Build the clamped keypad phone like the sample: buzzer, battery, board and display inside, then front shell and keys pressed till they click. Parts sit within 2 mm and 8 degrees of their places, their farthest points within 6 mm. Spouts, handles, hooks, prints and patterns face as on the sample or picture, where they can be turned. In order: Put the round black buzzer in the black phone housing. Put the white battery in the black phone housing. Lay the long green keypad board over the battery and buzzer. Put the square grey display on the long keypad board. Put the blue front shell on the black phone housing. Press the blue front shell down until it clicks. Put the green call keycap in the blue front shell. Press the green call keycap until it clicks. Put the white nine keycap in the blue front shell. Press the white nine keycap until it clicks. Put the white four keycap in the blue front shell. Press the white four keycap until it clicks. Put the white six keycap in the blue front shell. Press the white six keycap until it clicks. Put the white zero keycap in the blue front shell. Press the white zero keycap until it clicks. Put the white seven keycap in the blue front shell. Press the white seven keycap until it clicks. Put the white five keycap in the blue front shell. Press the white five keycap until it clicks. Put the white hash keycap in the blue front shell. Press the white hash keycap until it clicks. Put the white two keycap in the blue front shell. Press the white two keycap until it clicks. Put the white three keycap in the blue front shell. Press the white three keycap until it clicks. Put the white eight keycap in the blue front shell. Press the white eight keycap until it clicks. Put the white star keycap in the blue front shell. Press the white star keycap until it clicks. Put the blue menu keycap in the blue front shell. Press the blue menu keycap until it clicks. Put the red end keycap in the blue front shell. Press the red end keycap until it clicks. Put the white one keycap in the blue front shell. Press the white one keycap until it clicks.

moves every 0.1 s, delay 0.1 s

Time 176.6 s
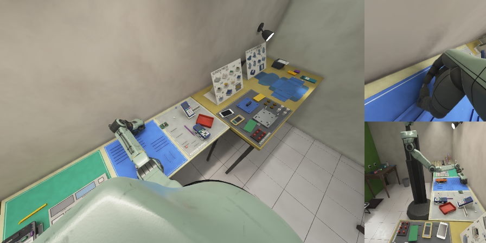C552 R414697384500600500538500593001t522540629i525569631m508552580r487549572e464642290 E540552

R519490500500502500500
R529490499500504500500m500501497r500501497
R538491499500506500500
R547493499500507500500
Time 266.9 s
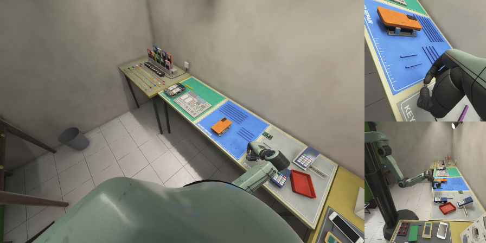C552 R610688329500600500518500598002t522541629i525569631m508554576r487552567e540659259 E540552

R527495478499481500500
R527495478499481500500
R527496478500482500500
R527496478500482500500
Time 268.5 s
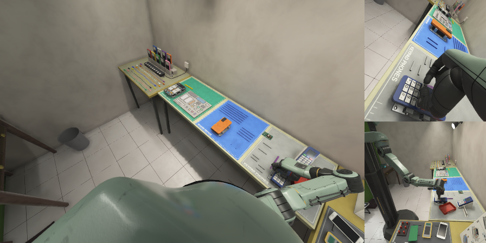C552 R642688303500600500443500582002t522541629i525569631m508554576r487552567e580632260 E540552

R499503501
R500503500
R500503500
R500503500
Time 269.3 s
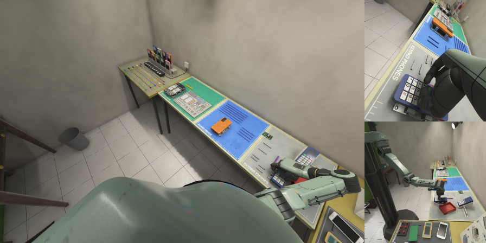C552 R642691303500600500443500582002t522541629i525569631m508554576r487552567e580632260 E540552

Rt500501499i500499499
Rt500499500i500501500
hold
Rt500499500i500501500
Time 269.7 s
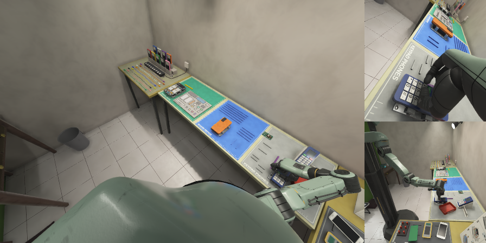C552 R642691303500600500443500582003t522540629i524570631m508554576r487552567e580632260 E540552

Rt500498500i500502500
Rt500497500i500503500
hold
hold
R499498500502500501500
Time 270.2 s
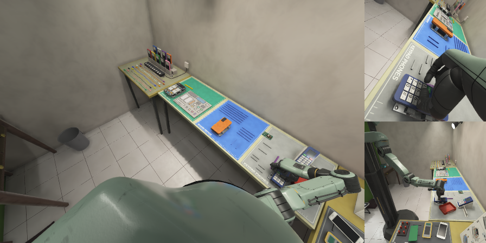C552 R642691303500600500443500582007t522537629i524573631m508554576r487552567e580632260 E540552

R499496501504500502500
R497497505505500503500t500501500i499501500m500499506r500498505
R495499509507500504500m500499507r500496508
R496503507505500503500t500502500m500500507r500497509
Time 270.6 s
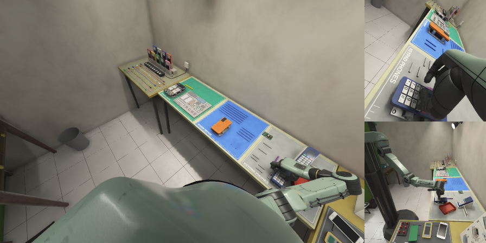C552 R640690306495599509444490582007t522538629i524574631m508553581r487549573e581632259 E540552

R499508502m500500507r500499507
R500515500m500499506
R499522500m500500503r500500502
R498521501500500501500t500497503i500499499m500500502
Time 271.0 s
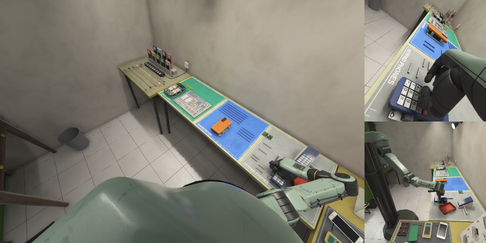C552 R642692307496599509444490582001t522543624i524574631m508553588r487549578e583630260 E540552

Rt500495505
Rt500493506
Rt500493507
Rt499492508
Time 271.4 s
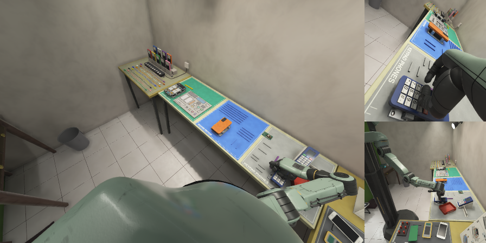C552 R642692307496600508444491582001t523543624i524574630m508553589r487548579e583631260 E540552

R497514501t499491509
R497509501t499490510
R498499501t499489510
R499488499t499486509i500502500
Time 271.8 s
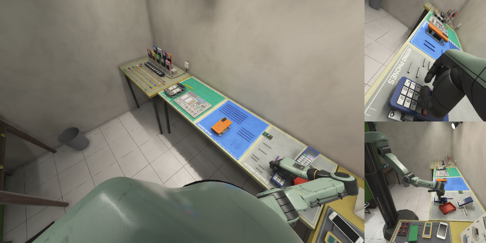C552 R641690306495600508444490582004t523540629i524574630m508553589r487548579e582631259 E540552

R505476493499500500500t498482507i499506500r500500501
R512466487498500499500t500489501i499509500m500500501
R516465483497500498500t501496497i499510500
R518472482496500497500t501497496i499510500
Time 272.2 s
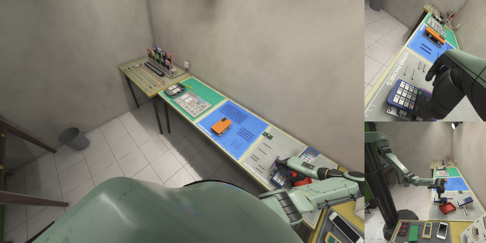C552 R645678301497600506444494582025t522524634i523583630m508553589r487548579e585628258 E540552

R517486484495500497500t498495501i498510505
R514496487496500498500t495492508i497510510
R507497492t497491513i498511515
R502493497t499491513i499507513
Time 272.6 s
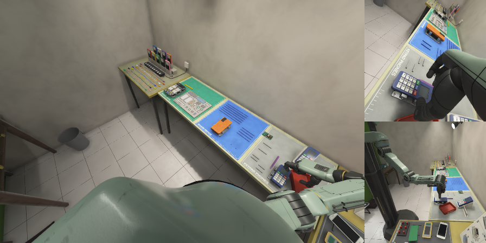C552 R651673295500600501444500583040t518516640i520597642m508553589r487548579e588624257 E540552

R500495500t503491508i500509508
Rt502489504i500510503
Rt502489501i500512501
Rt500488500i500511500
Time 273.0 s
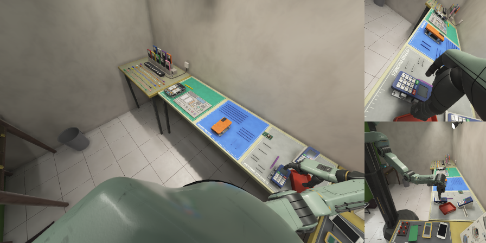C552 R651672295500600500444500583060t521503649i519611650m508553589r487548579e588623257 E540552

Rt499489500i500510500
R499500500t498489499i500509499
Rt499492499i500507499
hold
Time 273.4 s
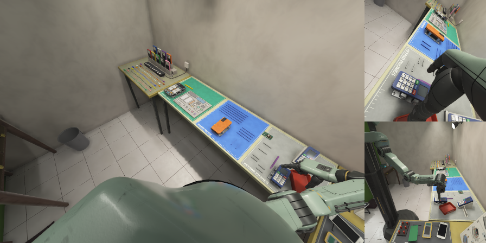C552 R651672295500600500444500583081t519488648i519624649m508553589r487548579e588623257 E540552

hold
hold
hold
hold
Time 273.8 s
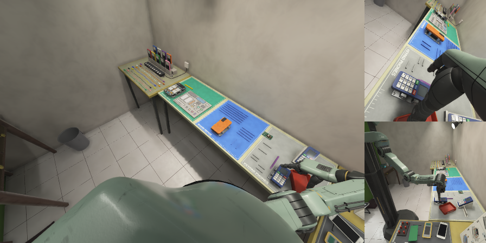C552 R651672295500600500444500583083t520487647i519624649m508553589r487548579e588623257 E540552

hold
hold
hold
hold
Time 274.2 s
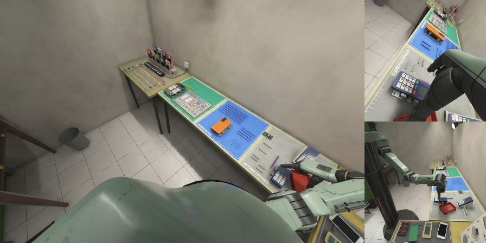C552 R651672295500600500444500583083t519487647i519624649m508553589r487548579e588623257 E540552

done
